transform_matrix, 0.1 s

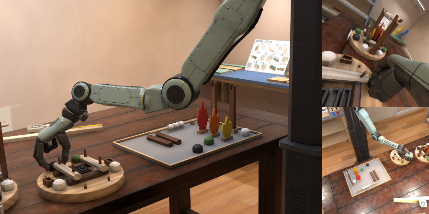R 658 347 965, 0 0 -100, 54 84 0, 31, tips 20 31 148, 31 81 149, 8 82 150, -14 52 68. Base. Camera -618 1059 1504, 70 -67 -25, -70 -71 -5
matrix: -0.843 0.538 0.000 0.658 0.538 0.843 0.001 0.347 0.000 0.001 -1.000 0.965; gripper: 0.031; thumb: 0.020 0.031 0.148; index: 0.031 0.081 0.149; middle: 0.008 0.082 0.150; ring: -0.014 0.052 0.068
base: 0.000 0.000 0.000

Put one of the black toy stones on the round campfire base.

matrix: -0.843 0.538 -0.001 0.658 0.538 0.843 0.000 0.347 0.000 0.000 -1.000 0.962; gripper: 0.029; index: 0.031 0.081 0.150; ring: -0.014 0.051 0.068
